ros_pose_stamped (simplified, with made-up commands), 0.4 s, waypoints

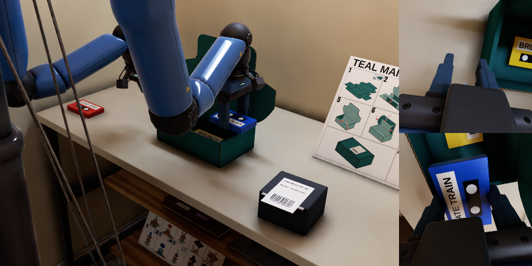R 506 -108 126, 3 0 -100, 100 -1 3, 68. L 479 170 117, 43 0 -90, 0 -100 0, 36. Base. Camera -430 -801 680, 67 58 -46, 66 -75 2
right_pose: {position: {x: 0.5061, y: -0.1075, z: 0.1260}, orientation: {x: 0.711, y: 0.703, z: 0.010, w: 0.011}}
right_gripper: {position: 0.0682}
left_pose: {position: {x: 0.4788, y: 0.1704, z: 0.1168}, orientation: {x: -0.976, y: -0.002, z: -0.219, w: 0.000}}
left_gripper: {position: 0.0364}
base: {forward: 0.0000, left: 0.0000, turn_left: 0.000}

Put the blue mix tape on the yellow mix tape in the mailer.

right_pose: {position: {x: 0.5059, y: 0.0041, z: 0.1152}, orientation: {x: 0.705, y: 0.709, z: 0.000, w: 0.003}}
right_gripper: {position: 0.0582}
left_pose: {position: {x: 0.4790, y: 0.1704, z: 0.1167}, orientation: {x: -0.976, y: -0.002, z: -0.219, w: 0.000}}
base: {forward: 0.0001, left: 0.0000, turn_left: 0.000}
